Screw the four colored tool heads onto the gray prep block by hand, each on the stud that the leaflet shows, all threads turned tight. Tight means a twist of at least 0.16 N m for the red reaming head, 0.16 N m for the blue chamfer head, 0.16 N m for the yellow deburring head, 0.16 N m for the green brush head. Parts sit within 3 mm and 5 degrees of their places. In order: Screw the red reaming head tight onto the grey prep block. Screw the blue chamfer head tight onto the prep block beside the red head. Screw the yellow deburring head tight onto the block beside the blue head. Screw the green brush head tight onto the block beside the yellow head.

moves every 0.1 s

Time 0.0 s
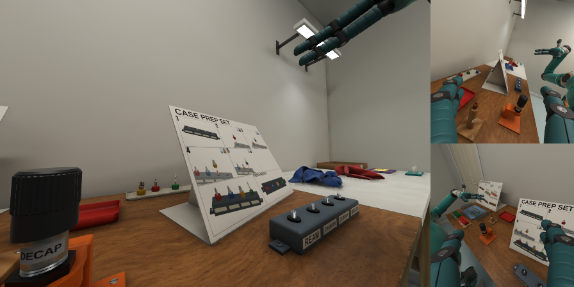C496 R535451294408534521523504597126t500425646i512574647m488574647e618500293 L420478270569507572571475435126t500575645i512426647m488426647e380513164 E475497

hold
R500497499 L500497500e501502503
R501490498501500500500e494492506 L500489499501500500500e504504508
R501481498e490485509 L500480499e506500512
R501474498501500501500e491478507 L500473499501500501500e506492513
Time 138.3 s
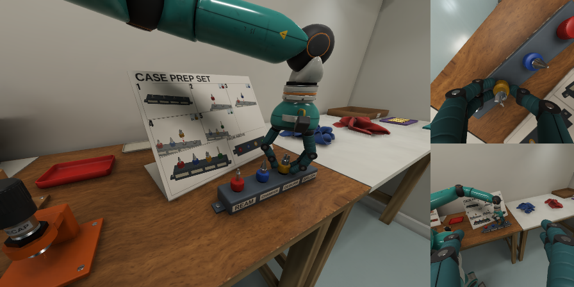C522 R574451220482534592598504518126t500425646i512574647m488574647e602502150 L540545328500600500407500536022t500520645i512481646m488480646e469467329 E541522

L500500500500509500500t500496500i500505500m500504500
L500500500500526500500t500501500m500504500
L500500500500544500500t500494498i500504499m500504499
L500500500500553500500t500482493i500511496m500511496
L500500501500556500500t500474487i500517492m500517492
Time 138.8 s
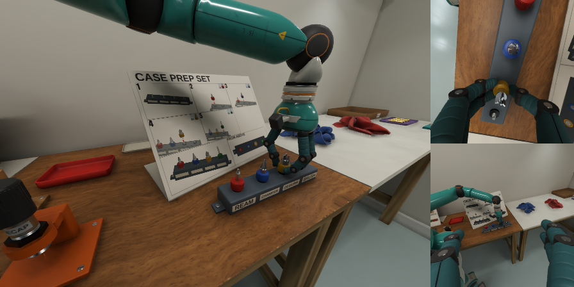C522 R574451220482534592598504518126t500425646i512574647m488574647e602502150 L540545328500600500449500586017t500517645i512485646m488483646e468468329 E541522

L500500500500556500500t500478489i500514494m500515494
L501499500500555500500t500479490
L501499499500556500500t500480491i500513495
L501499499501555500500t500481492m500514495
L500499499501556500500e501498500
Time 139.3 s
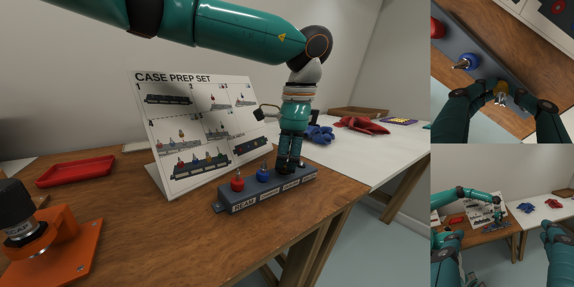C522 R574451220482534592598504518126t500425646i512574647m488574647e602502150 L541545329500600500547500588016t500517645i512485646m488483646e468469329 E541522

L500499498500556500500i500512496
L500499498500556501500t500481492m500513496
L500499498500556501500
L500499498500556500500t500482492i500511496m500512496
L499499498500555500500t500483493i500510496m500511496
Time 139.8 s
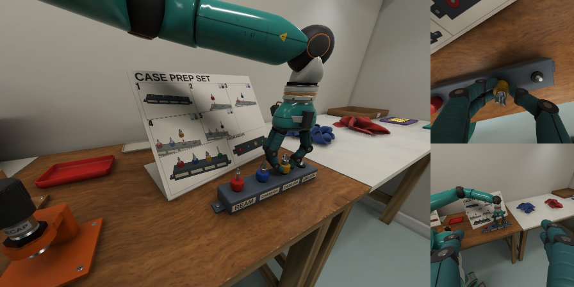C522 R574451220482534592598504518126t500425646i512574647m488574647e602502150 L541545329500600500600500504016t500517645i512485646m488483646e468470329 E541522

L499499498500556500500t500484493
L499499498500556500500i500509496m500510496
L498499499501556500500t500484494i500509497
L498499499501555500500t500485494
L498499499500555501500
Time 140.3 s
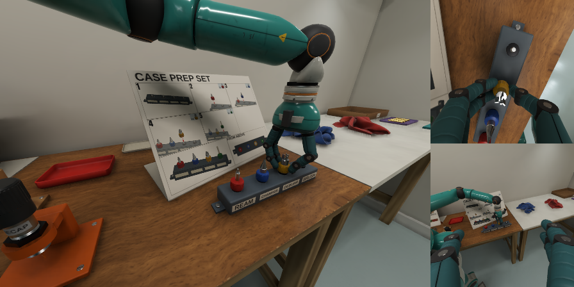C522 R574451220482534592598504518126t500425646i512574647m488574647e602502150 L541545328501600500555500416016t500517645i512485646m488483646e468471329 E541522

L498499499500556501500e500497500
L498499500500555500500
L498499500500555500500
L498499500501556501500
L498499501501556501500
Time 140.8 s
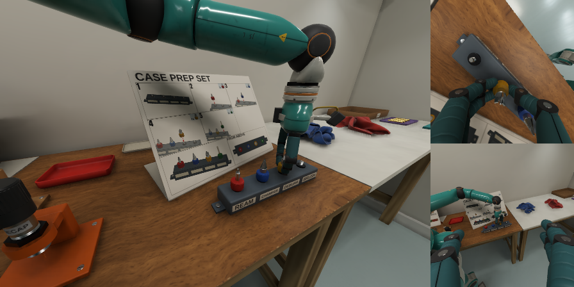C522 R574451220482534592598504518126t500425646i512574647m488574647e602502150 L541545328500600500457500410016t500517645i512484646m488483646e468471329 E541522

L498499501500556500500
L499499501500555500500t500486494
L499499501500555500500
L499499501500552500500
L500498501501533500500
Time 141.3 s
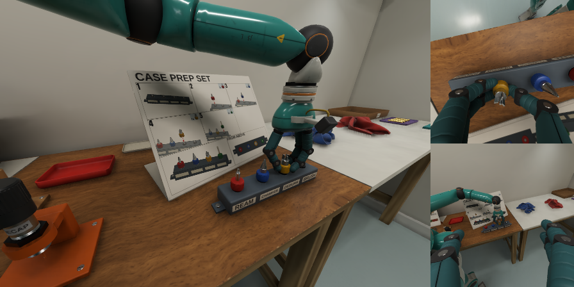C522 R574451220482534592598504518126t500425646i512574647m488574647e602502150 L540545328500600500401500485016t500517645i512484646m488483646e467472329 E541522

L500498501501512500500
hold
hold
L500499501500498500500t500489496i500507497m500508497
L500499501500492500500t500496499i500502499m500503499
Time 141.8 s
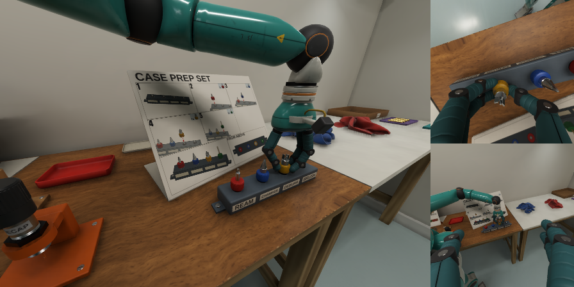C522 R574451220482534592598504518126t500425646i512574647m488574647e602502150 L540545328500600500401500487017t500517645i512484646m488482646e467472330 E541522

L500499500500473500500t500501500i500499500m500499500
L501499500500455500500t500502500i500498500m500498500e502496499
L501499500500446500500t500503500i500497500m500497500
L500500500499444500500t500504500i500496500m500496500
L500501499499444500500t500504499i500495500m500497500
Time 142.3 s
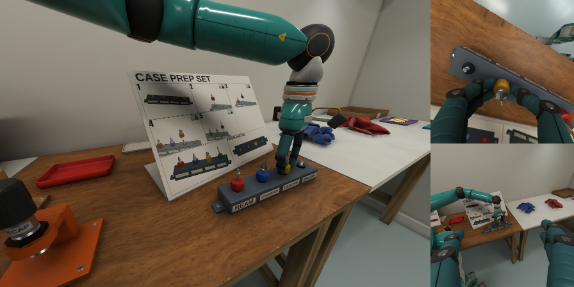C522 R574451220482534592598504518126t500425646i512574647m488574647e602502150 L540545328500600500446500416026t500522646i512480647m488478646e467471329 E541522

L500501499500444500500
L500500499500445500500t500501500
L500500500500445499500
L501500500500445499500e501496500
L501500500500444500500
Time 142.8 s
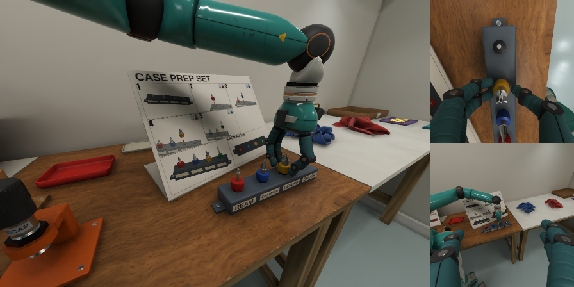C522 R574451220482534592598504518126t500425646i512574647m488574647e602502150 L541545328500600500544500410030t500524646i512477647m488477646e468470329 E541522

L500500500500445500500
L500500500500444500500
L500500501500444500500
L500500501500445500500
L500500500500444499500
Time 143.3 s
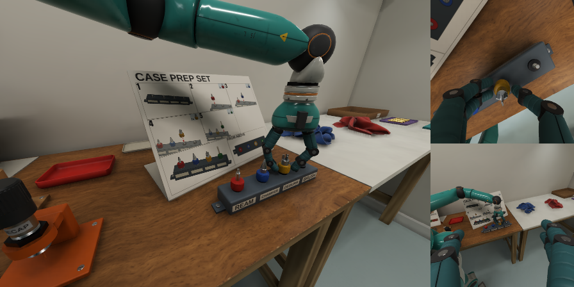C522 R574451220482534592598504518126t500425646i512574647m488574647e602502150 L541545328500600500600500492030t500524646i512477647m488477646e468470329 E541522

L500500500500444499500
L500500501499445500500
L500500501499444500500e501495499
L500500500500445500500
L500499500500444500500
